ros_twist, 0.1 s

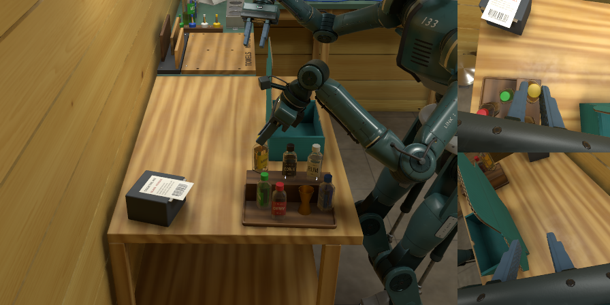R 527 -238 255, 29 60 -74, 90 -44 0, 40. L 574 208 178, 51 -17 -84, -32 -95 0, 19. Base. Camera 798 1414 874, -10 -85 -52, -99 12 -1

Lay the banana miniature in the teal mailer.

right_twist: {linear: {x: 0.000, y: 0.000, z: 0.000}, angular: {x: 0.00, y: 0.00, z: 0.00}}
right_gripper: {position: 0.040}
left_twist: {linear: {x: -0.012, y: -0.009, z: 0.149}, angular: {x: 0.26, y: -0.06, z: -0.37}}
left_gripper: {position: 0.014}
cmd_vel: {linear: {x: 0.000, y: 0.000}, angular: {z: 0.00}}
